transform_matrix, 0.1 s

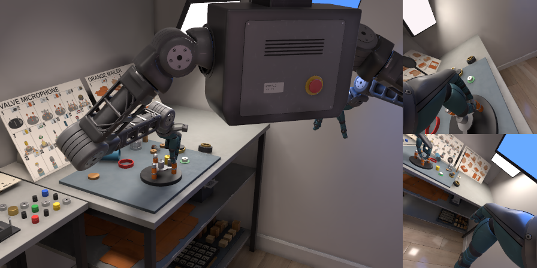R 329 -418 168, 0 0 -100, 86 50 1, 96, tips 15 -12 123, 21 106 124, 4 106 125, -13 107 122. L 404 156 85, 0 -1 -100, -87 49 0, 2, tips 15 -34 124, 16 -59 125, 7 -44 66, -10 -41 58. Base. Camera -975 498 738, 89 -28 -37, -29 -96 3
right matrix: -0.503 0.864 0.004 0.329 0.864 0.503 0.004 -0.418 0.002 0.005 -1.000 0.168; gripper: 0.096; thumb: 0.015 -0.012 0.123; index: 0.021 0.106 0.124; middle: 0.004 0.106 0.125; ring: -0.013 0.107 0.122
left matrix: -0.495 -0.869 -0.004 0.404 -0.869 0.495 -0.007 0.156 0.008 0.000 -1.000 0.085; gripper: 0.002; thumb: 0.015 -0.034 0.124; index: 0.016 -0.059 0.125; middle: 0.007 -0.044 0.066; ring: -0.010 -0.041 0.058
base: 0.000 0.000 0.000

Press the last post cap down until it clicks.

right matrix: -0.503 0.864 0.004 0.330 0.864 0.503 0.004 -0.418 0.001 0.005 -1.000 0.168
left matrix: -0.495 -0.869 -0.002 0.405 -0.869 0.495 -0.008 0.155 0.008 -0.002 -1.000 0.087; gripper: 0.000; thumb: 0.016 -0.042 0.122; index: 0.017 -0.052 0.123; middle: 0.007 -0.044 0.065; ring: -0.010 -0.041 0.057
